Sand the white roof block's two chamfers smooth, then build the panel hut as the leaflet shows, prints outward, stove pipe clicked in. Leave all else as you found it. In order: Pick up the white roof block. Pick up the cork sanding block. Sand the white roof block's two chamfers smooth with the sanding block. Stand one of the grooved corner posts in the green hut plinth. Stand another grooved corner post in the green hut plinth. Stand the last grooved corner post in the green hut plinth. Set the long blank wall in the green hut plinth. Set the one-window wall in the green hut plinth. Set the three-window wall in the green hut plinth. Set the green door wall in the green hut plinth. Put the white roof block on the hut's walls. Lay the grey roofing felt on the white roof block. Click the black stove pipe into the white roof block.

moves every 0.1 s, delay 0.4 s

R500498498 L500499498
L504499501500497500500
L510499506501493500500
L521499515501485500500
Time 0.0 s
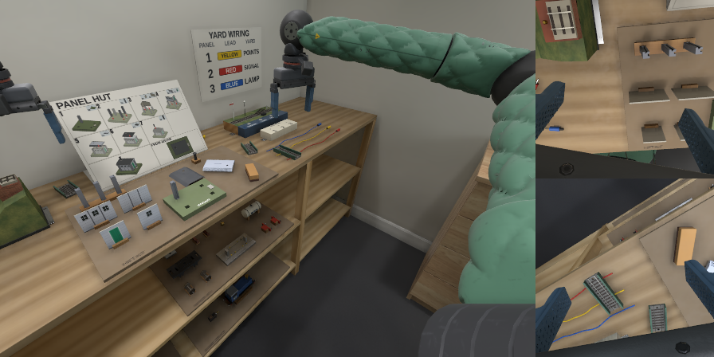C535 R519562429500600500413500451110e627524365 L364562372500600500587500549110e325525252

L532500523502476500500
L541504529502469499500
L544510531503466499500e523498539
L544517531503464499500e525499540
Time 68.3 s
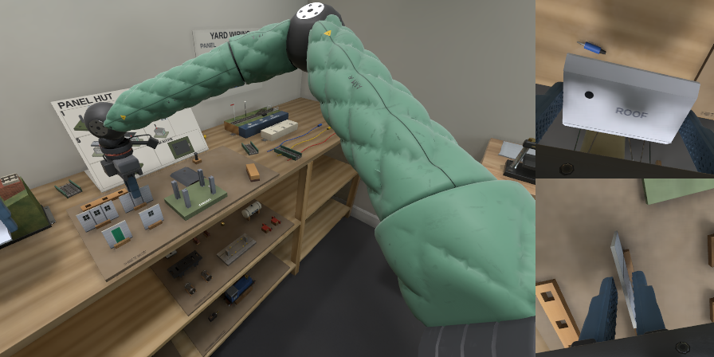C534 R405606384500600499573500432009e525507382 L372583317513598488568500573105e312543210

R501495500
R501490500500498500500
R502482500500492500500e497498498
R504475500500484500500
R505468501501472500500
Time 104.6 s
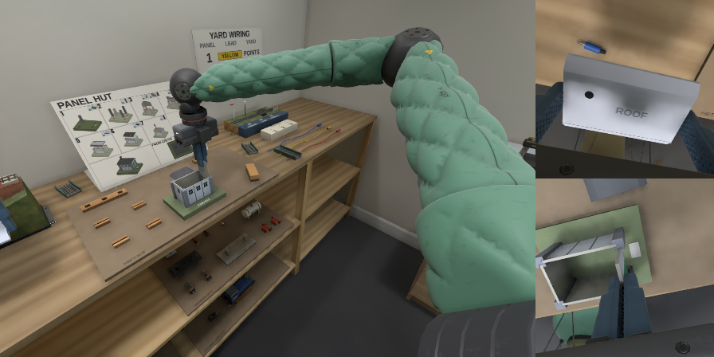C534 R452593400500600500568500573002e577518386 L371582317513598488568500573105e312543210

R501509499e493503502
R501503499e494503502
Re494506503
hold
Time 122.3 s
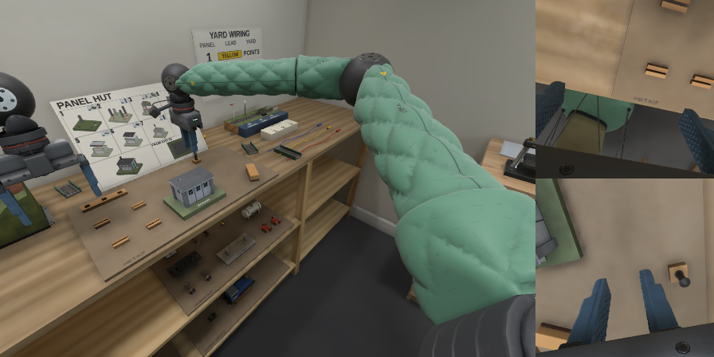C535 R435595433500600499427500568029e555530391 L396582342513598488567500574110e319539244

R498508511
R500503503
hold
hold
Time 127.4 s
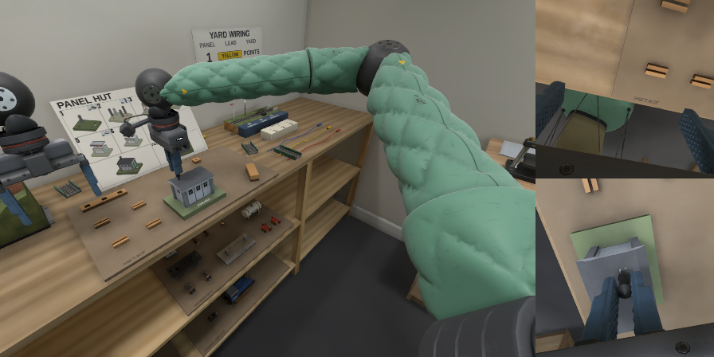C534 R437589388498600502426497567013e565523389 L396582342513598488567500574110e319539244

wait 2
R501499499
R501500498
R501501499
R500502499e493502501
R500503499
R501504499
R502505499
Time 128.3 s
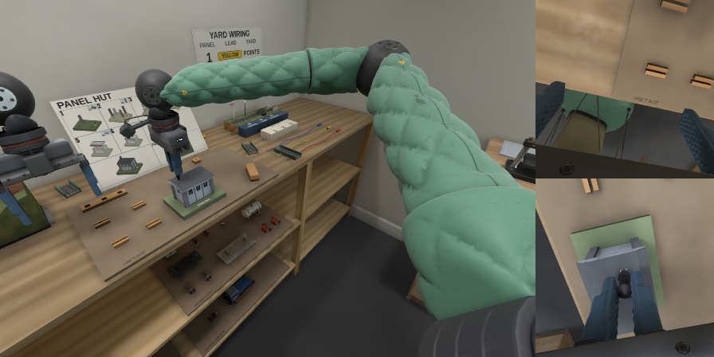C534 R437589388498600502426497567013e565523389 L396582342513598488567500574110e319539244

R501505500
R501505500
R501506500
R501507499
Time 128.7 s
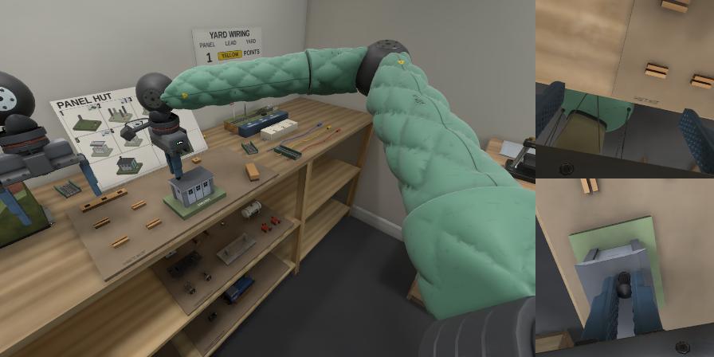C534 R437591388498600502426497567013e564523389 L396582342513598488567500574110e319539244

hold
R501506499
R501505499
R501503499
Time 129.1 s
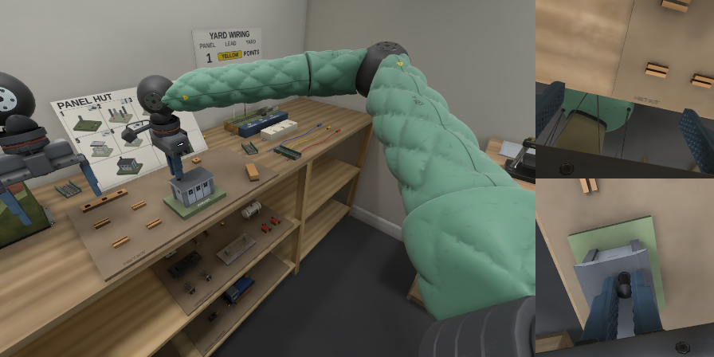C534 R437592388498600502426497567013e564524389 L395582343513598488567500574110e319539244

R501501499
R501498499
R501497499
R501495499
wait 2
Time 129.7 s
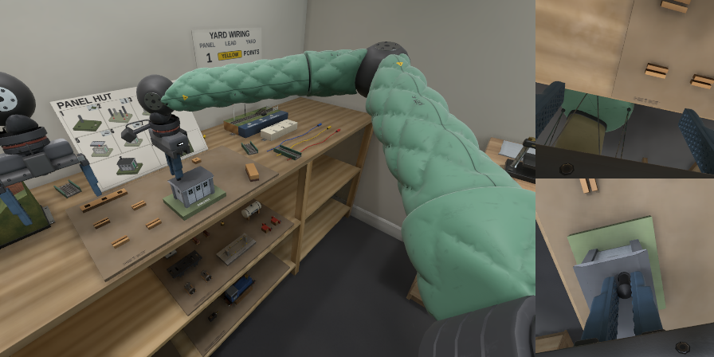C534 R437592388498600502426497567013e564523389 L396582343513598488567500574110e319539244

hold
hold
R501500500
R501501500
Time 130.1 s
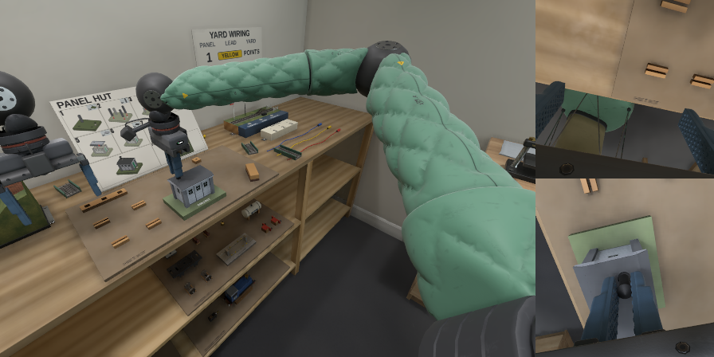C534 R437591388498600502426497567013e564523389 L396582342513598488567500574110e319539244

R501501499
R500500499
hold
hold
hold
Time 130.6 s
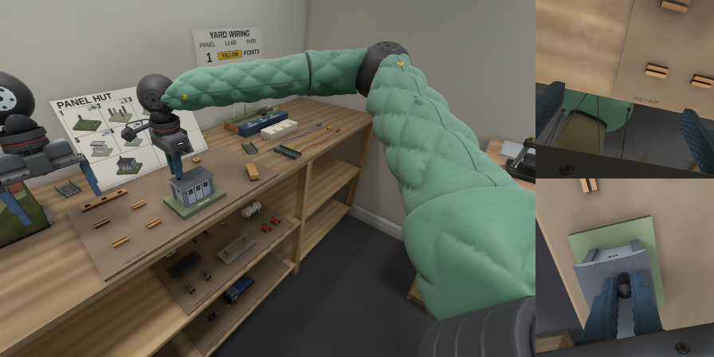C535 R437592388498600502426497567013e564523389 L396582342513598488567500574110e319539244

R501499499500500500514
hold
hold
hold
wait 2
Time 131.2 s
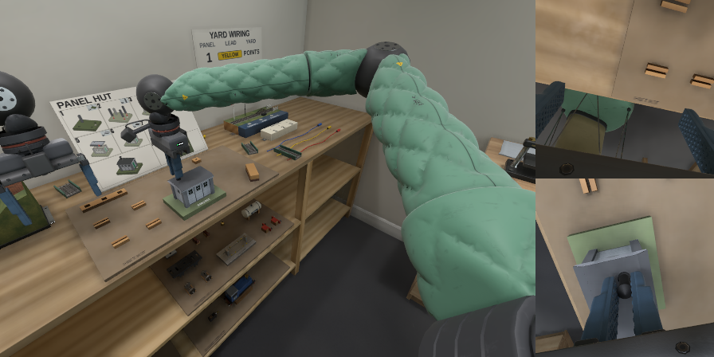C534 R437592388498600502426497567018e564523389 L396582342513598488567500574110e319539244

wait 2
R501495500500500500530
R501491500500500500540
R504483502500500500540
R507475505500500500540
R513469512500500500540e508491497
R520467519500500500540e513491496
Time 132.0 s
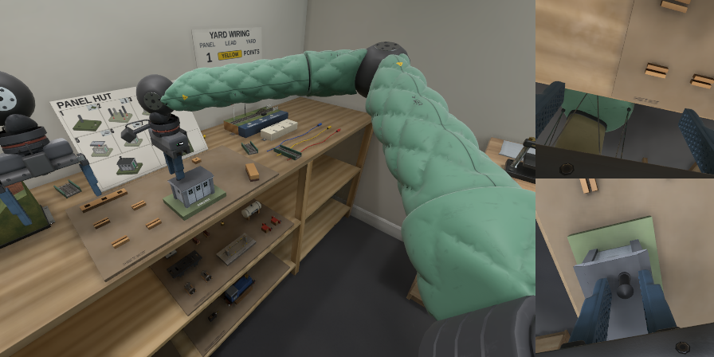C535 R437591388498600502426497567027e564523389 L396582342513598488567500574110e319539244

R528473527500500500540e520496496
R534482533499500499524
R537490537
R539496539
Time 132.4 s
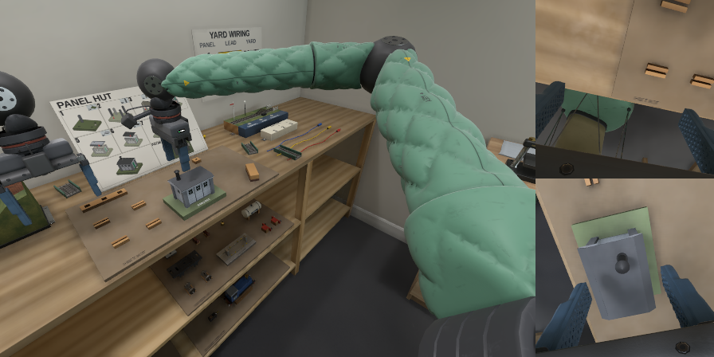C534 R441581392498600502426498567075e570519387 L396582342513598488567500574110e319539244

R540499539e524510497
R540499539e521509497
R538498537500500499500e518508497
R534499533e514508498
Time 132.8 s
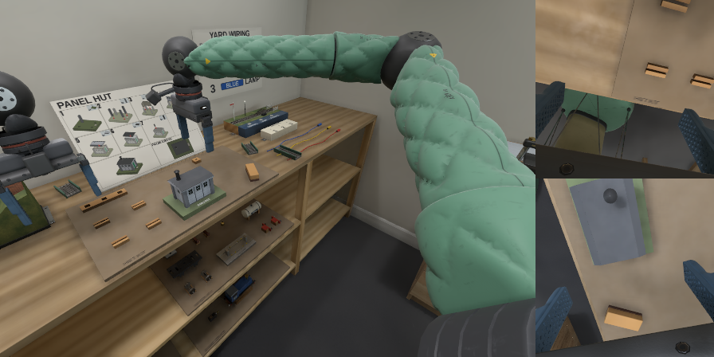C534 R455574406499600501426499567110e582520385 L396582342513598488567500574110e319539244

R524499524
R516499516
R507498506
hold
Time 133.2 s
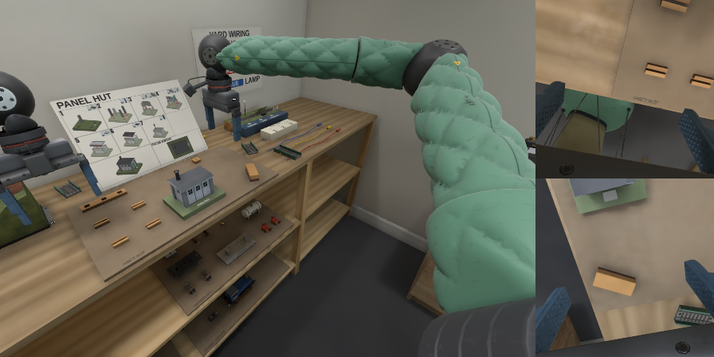C535 R470574422499600500426500567110e593523383 L396582342513598488567500574110e319539244

hold
hold
R500499499
hold
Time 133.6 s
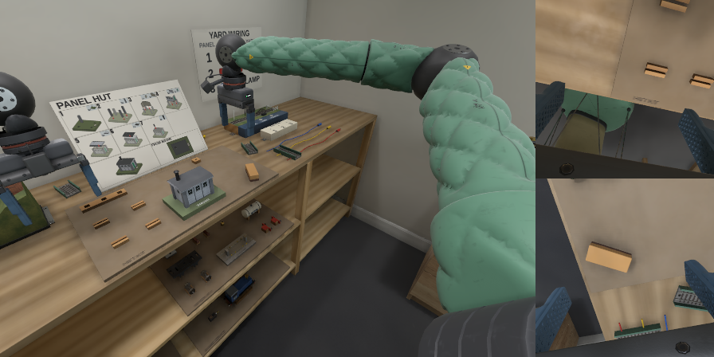C535 R476575428500600500426500567110e595524382 L395582342513598488567500574110e319539244

hold
hold
hold
hold
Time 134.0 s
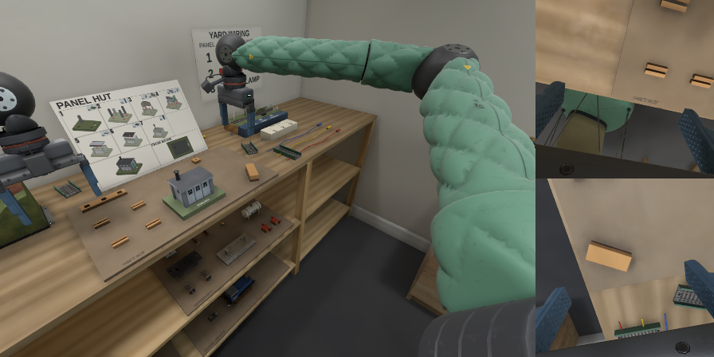C535 R476575428500600500426500567110e595524382 L396582342513598488567500574110e319539244

hold
hold
hold
hold
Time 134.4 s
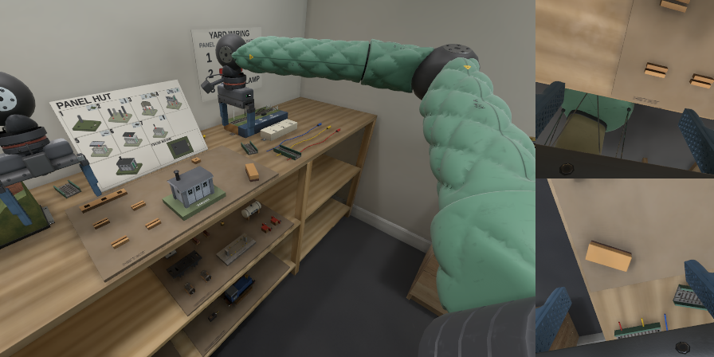C535 R476575428500600500426500567110e595524382 L396582342513598488567500574110e319539244

hold
hold
hold
hold
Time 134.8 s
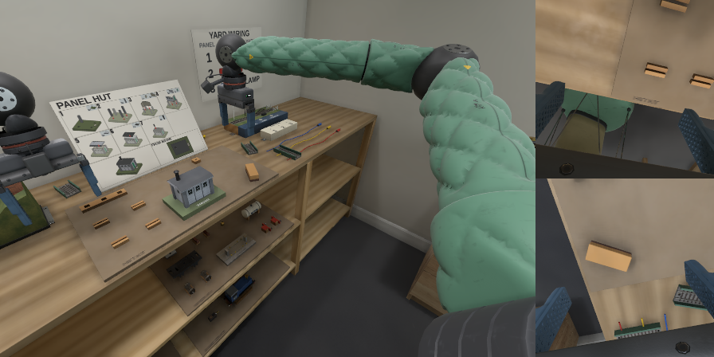C535 R476575428500600500426500567110e595524382 L396582342513598488567500574110e319539244

done
